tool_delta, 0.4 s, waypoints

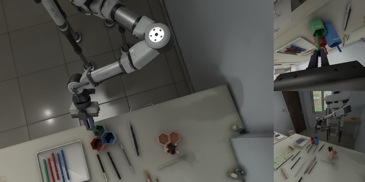R -213 1118 58, 12 70 -70, 99 -13 5, 10. Camera 1258, -1 98 19, 100 1 0

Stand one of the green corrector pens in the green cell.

R527495527501500499515
